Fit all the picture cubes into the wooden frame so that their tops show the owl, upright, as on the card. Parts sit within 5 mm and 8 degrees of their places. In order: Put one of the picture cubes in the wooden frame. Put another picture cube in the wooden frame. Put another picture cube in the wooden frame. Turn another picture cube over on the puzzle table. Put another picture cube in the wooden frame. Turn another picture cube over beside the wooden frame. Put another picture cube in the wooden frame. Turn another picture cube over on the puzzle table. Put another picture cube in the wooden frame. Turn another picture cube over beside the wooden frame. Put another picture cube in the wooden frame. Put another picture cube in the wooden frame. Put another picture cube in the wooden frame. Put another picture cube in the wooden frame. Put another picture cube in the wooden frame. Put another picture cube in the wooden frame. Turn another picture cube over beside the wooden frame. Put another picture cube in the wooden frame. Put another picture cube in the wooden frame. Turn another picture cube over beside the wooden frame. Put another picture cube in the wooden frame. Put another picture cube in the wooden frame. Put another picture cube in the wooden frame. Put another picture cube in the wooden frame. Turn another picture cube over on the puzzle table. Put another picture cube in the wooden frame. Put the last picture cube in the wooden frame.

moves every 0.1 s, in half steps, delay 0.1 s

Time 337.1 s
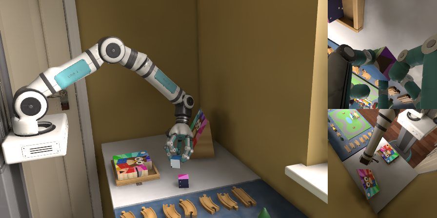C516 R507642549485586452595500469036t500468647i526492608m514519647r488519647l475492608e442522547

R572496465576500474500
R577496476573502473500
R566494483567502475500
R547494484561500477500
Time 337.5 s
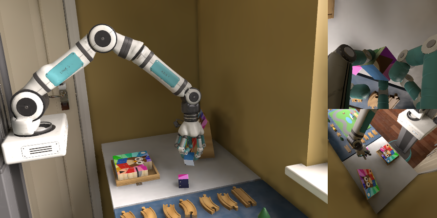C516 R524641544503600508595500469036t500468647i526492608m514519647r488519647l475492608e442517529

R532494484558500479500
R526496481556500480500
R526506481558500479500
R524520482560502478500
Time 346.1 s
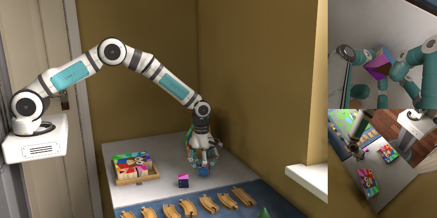C516 R530651545500600500404500529036t500468647i526492608m513519647r487519647l475492608e448527532

R477406501504506502500
R439418506509526503500
R403450513517550508500
R382474517523566513500
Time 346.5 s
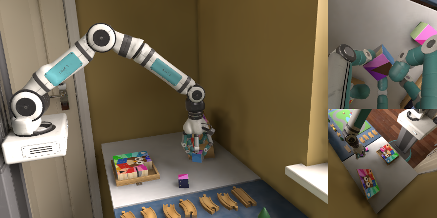C516 R518636546498600507412495547036t500468647i526492608m513519647r487519647l475492608e438512530

R378486518524572518500
R377496516524574522500
R378500518524572525500
R379506517521564525500
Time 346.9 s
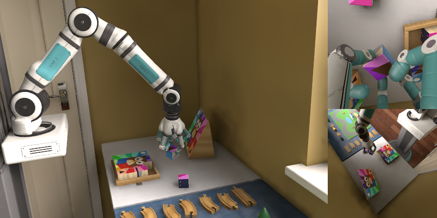C516 R492634551493596526449474582036t500468647i526492608m513519647r487519647l475492608e426500527

R390510515517554522500
R421516511511534517500
R454518506505514508500
R478514503
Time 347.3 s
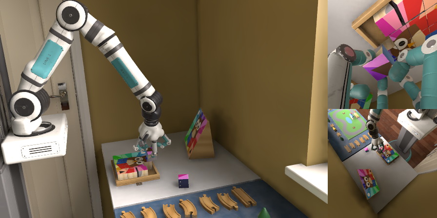C516 R475637554491593537476462589036t500468647i526492608m513519647r487519647l475492608e421497525

hold
hold
hold
R504508499499500503500
R507518500
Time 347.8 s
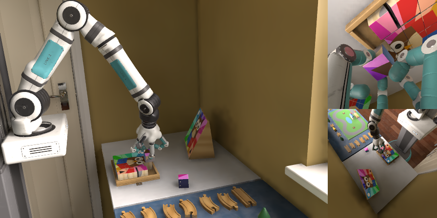C516 R474638554490593537476462589036t500468647i526492608m513519647r487519647l475492608e422497526

R506532498499500503500
R501538497
R493530497
R491514497
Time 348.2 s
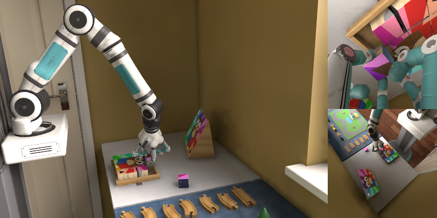C516 R475645554488592536477462590036t500468647i526492608m513519647r487519647l475492608e428501526

R488508496
R488508496
R492514498
R497518499
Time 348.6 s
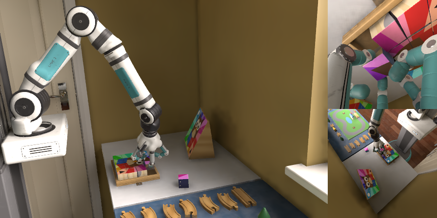C516 R473648553489593536476462589036t500468647i526492608m513519647r487519647l475492608e429502526

R497516502
R496512505
R497508507
R498504504
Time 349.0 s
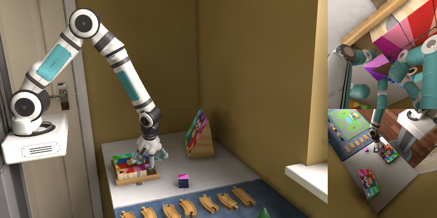C516 R473651554489593536476462590036t500468647i526492608m513519647r487519647l475492608e431504527

R498500501
hold
hold
Rt500486500m502503500r498503500
Rt500487499m503505500r497505500
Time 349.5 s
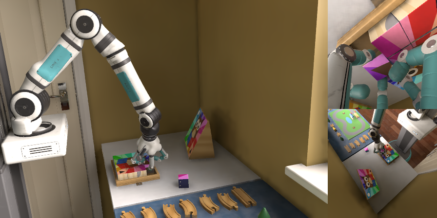C516 R472652555489593536476462590036t500468647i526492608m513519647r487519647l475492608e431504527

Rt500488499m504506500r496506500
R499500498t500490500m502503500r498503500
Rt500497501m500499500r500499500
Rt500501501m498498500r502497500
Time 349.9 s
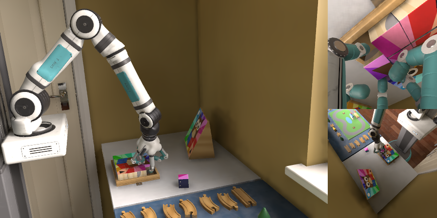C516 R472652555489593536476462590054t500452646i526492608m517523647r484523646l475492608e431504527

Rm498498500
Rm499498500
Rt500501500
hold
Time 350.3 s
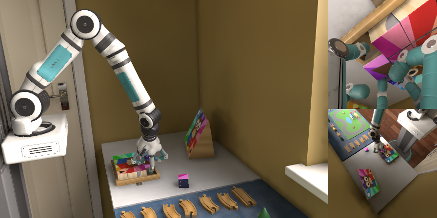C516 R472652555489593536476462590048t500455647i526492608m515521647r485521646l475492608e431504527

hold
R498498501
R498496504
R497494509
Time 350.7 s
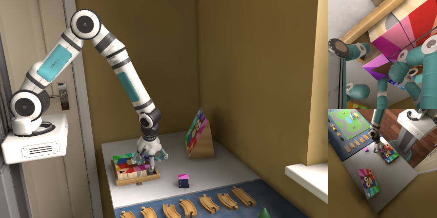C516 R472652555489593536477462590048t500455647i526492608m515521647r485521646l475492608e431504527

R494488513t500499500
R495468510m500501500
R501446504498504501500r499501500
R521442484493524507500t500499500
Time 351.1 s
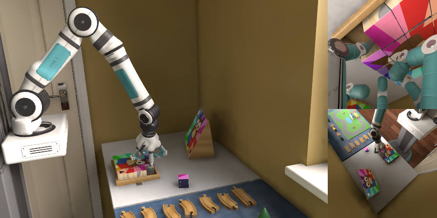C516 R472645557489593536478463590048t500454647i526492608m515521647r485521646l475492608e426500528

R540452466485544514500m501500500
R549472458482558516500
R546490460480564518500
R542498463479568516500
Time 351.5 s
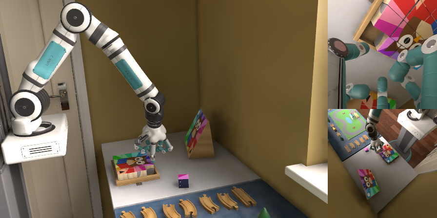C516 R481639550491596528517474595050t500454647i526492608m516521647r485521646l475492608e424499526

R545500463480570513500
R547500462481572510500
R546502460481572510500
R544504462481572508500
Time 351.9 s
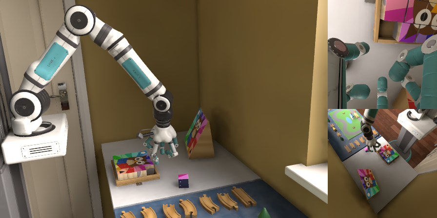C516 R492640542494598518565490576050t500454647i526492608m516521647r485522646l475492608e428502525

R544506462483574507500
R544506462483574504500
R546506460482574502500
R549510458483572499500
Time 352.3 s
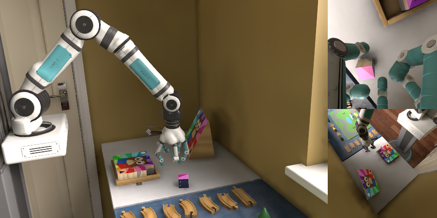C516 R502641534497600507595500532050t500454647i526492608m516521647r485522646l475492608e432506525

R552512456486568497500
R544514462491546497500
R532514472494522499500
R515508486497508499500
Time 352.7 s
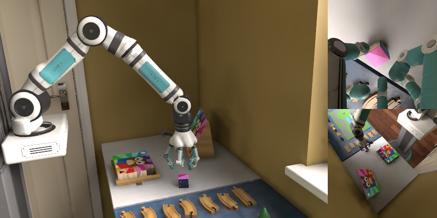C516 R511645526499600500600501498050t500454647i526492608m516521647r485522646l475492608e438511523

R504500495
hold
hold
R499508498
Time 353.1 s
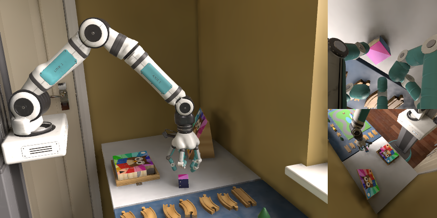C516 R512645525500600500600500497050t500454647i526492608m516521647r485522646l475492608e438512523

R498520497
R496534498
R496538498
R497534499
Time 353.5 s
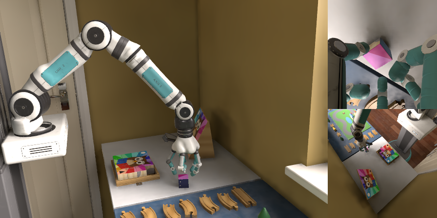C516 R512651525499600500600501497050t500454647i526492608m516521647r485522646l475492608e441515523

R497524499
R497512499
hold
R499498498
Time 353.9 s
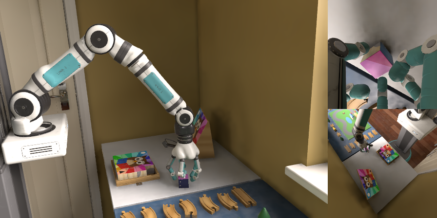C516 R512655525500600500600500497050t500454647i526492608m516521647r485522646l475492608e443517523

hold
Rt500512500m497497500r502497500
Rt500514500
Rt500514500r502497500
hold
Rt500507499r501498500
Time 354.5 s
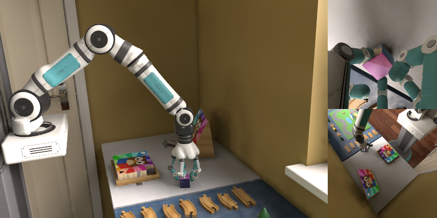C516 R512655525500600500600500497038t500466648i526492608m513519647r486520647l475492608e443517523

Rt500509497m499497498r502496500
Rt500511496m499495497r503495499
Rt500512495m499494497r503493498
Rt500513494m499492496r503491496
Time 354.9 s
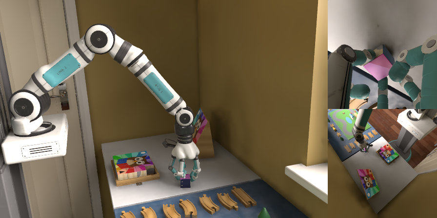C516 R512655525500600500600500497037t500469647i526492608m513520647r487520648l475492608e443517523

Rt500513494m499490496r503490495
hold
hold
R497480499
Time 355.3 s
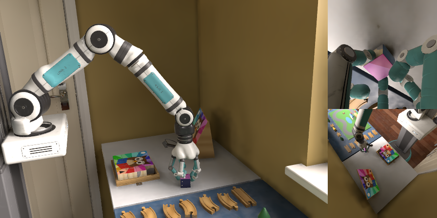C516 R512655525500600500600500497036t500469647i526492608m514519647r488520647l475492608e443517523

R497458499502498499500
R492424503502490499500
R484404508503480501500
R469422518506456501500
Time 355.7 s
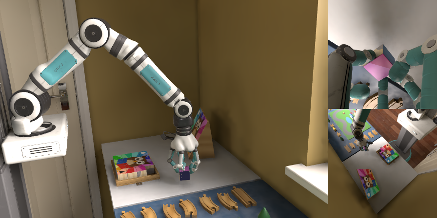C516 R510641526500600501600500505036t500469647i526492608m514519647r488520647l475492608e435508523

R456458524510432501500
R452484525512422500500
R453492523513420498500
R454496525512420497500
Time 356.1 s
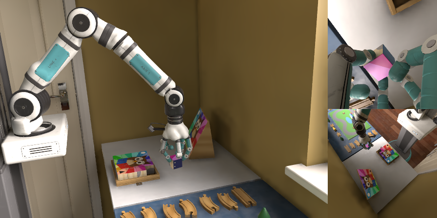C516 R501635531498600508584497555036t500469647i526492608m514519647r488520647l475492608e428502523

R454496525513420494500
R453496526514422493500
R453496526514422493500
R454498525513422491500
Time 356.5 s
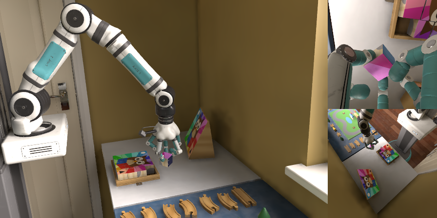C516 R490635538495598517533485593036t500469647i526492608m514519647r488520647l475492608e424498523

R453500523514424488500
R452502525516426487500
R452504525513432487500
R458508523511452491500
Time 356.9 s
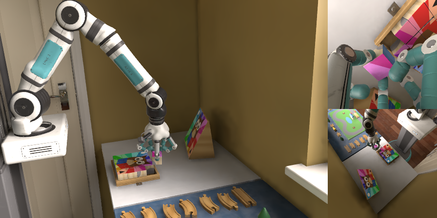C516 R481636543494597523487476596036t500469647i526492608m514519647r488520647l475492608e420496524

R464510519507474496500
R479506509503490498500
R492500503
R497498499500500500500
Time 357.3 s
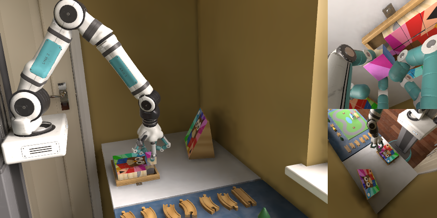C516 R476637545493596525475474593036t500469647i526492608m514519647r488520647l475492608e419495525

hold
R499500498
R502508496
R506518494500502500500
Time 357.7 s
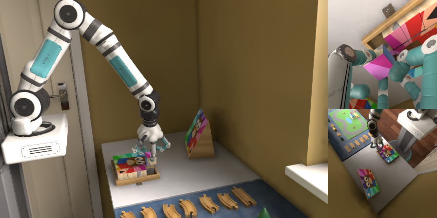C516 R476638545493597525475474593036t500469647i526492608m514519647r488520647l475492608e420496525

R507532493502504499500
R507540493
R499536496
R496522501499502498500
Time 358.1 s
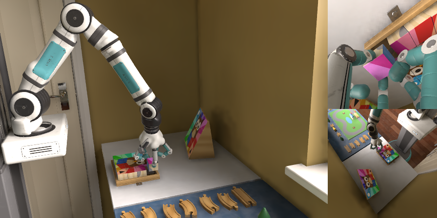C516 R478646544494596526477473593036t500469647i526492608m514519647r488520647l475492608e426500524

R491508504
R489502505
R488502508
R488504508
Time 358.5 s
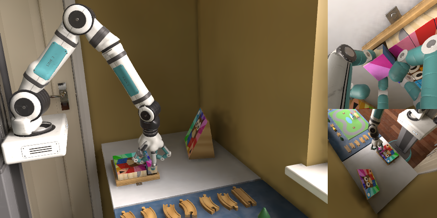C516 R476647546495597526477474594036t500469647i526492608m514519647r488520647l475492608e426500525

R492508505
R494512502
R497512499
R497508499
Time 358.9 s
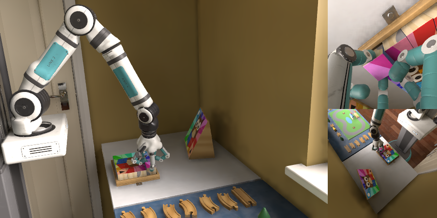C516 R475650546495597526477474594036t500469647i526492608m514519646r488520647l475492608e427501526

R499504498
hold
hold
hold
Rt500487499m502503500r498503500
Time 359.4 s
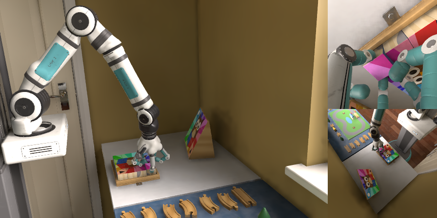C516 R475650546495597526477474594036t500469647i526492608m514519646r488520647l475492608e428502526

Rt500490498m503505500r497505500
Rt500491497m504506500r496506500
Rt500487499m502503500r498503500
Rt500492501m499499500r499499500
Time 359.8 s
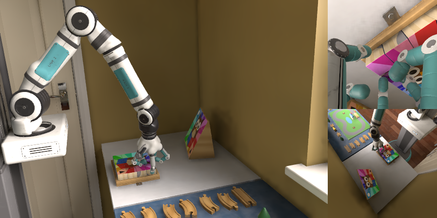C516 R475650546495597526477474594052t500456644i526492608m517524646r485524647l475492608e428501526

Rt500496502
Rt500501502r500498500
Rt500502501
Rr500499500
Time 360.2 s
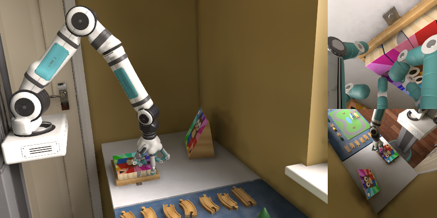C516 R475650546495597526477474594051t500453647i526492608m516522646r484522647l475492608e428501526

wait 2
R497498502
R496496505
R497492509
R497484509
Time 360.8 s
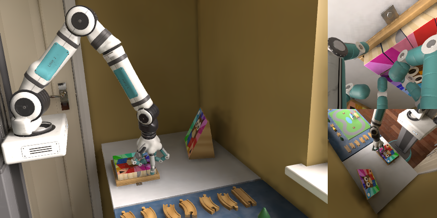C516 R474650548495597526477474594051t500453647i526492608m516522646r484522647l475492608e427501527

R497458502494500499500
R496432491489500498500
R493424467475500495500
R489434443462500494500
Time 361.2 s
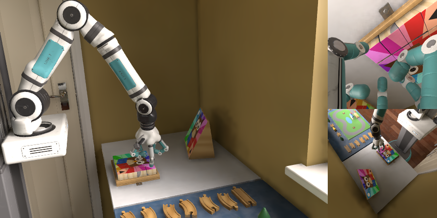C516 R474638545497599516477483596051t500453647i526492608m516522646r484522647l475492608e417494527

R492452443468500495500
R495468456481500496500
R498484475
R499494491496498501500
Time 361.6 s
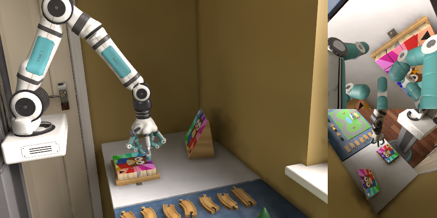C516 R473631536500600501477499597051t500453647i526492608m516522646r484522647l475492608e408490526

hold
R497500499500500500500
hold
hold
